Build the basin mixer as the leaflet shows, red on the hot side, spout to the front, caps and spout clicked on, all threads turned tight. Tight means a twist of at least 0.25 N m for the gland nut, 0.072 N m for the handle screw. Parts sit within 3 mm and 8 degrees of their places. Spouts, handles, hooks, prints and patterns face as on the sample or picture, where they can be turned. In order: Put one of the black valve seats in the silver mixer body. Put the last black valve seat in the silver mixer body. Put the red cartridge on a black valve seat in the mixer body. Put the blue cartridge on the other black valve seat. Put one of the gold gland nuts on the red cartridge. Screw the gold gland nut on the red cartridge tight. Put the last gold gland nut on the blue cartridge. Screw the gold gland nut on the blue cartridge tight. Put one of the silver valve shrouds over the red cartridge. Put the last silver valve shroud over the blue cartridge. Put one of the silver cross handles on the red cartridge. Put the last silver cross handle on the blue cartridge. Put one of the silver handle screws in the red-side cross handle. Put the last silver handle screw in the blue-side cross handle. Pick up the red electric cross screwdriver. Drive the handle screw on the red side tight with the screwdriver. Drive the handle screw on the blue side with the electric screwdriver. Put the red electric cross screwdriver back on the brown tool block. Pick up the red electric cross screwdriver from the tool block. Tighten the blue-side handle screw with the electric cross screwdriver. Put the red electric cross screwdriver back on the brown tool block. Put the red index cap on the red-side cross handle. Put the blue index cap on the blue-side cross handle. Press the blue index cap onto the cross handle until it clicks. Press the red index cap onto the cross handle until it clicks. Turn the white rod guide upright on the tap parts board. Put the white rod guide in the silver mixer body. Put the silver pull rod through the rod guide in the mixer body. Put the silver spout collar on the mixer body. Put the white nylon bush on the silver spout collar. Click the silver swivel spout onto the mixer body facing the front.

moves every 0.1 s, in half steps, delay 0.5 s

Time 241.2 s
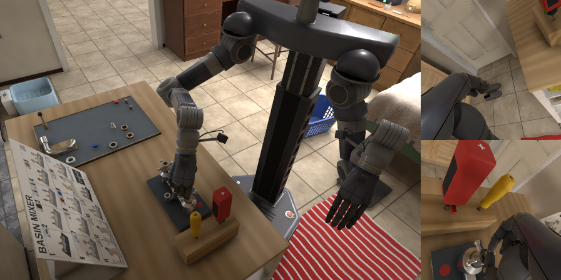C543 R489683381500600501485501401000t518536607i519555609m506543569r491541561l479540555e469656478 L596670362500600500564500577096t515512623i521394624m504394625r487393622l472396602e633686410

hold
R500496502
R501488504
R500482502
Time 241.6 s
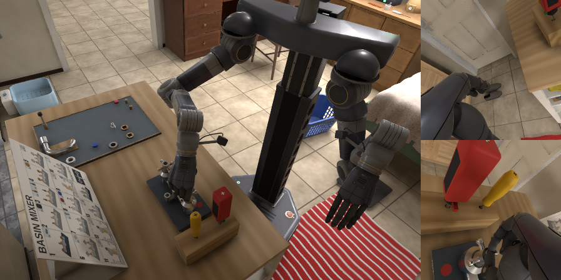C543 R489685381500600500485500401000t518536607i519554608m506543569r491541561l479540555e470657479 L596670362500600500564500577096t515512623i521394624m504394625r487393622l472396602e633686410

R500480502t501503498e493486495
hold
R501494504
hold
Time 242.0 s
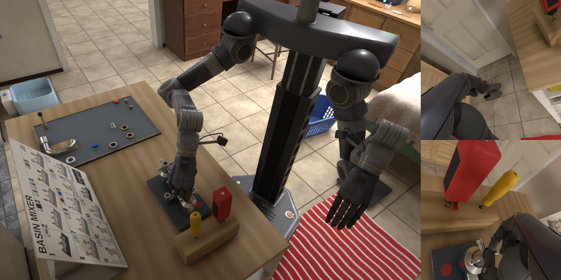C543 R489685381500600501485501401000t518536607i519554608m506543569r491541561l479540555e470657478 L596670361500600500564500577096t515512623i521394624m504394625r487393622l472396602e633686410

hold
R502502502
R505504503
hold
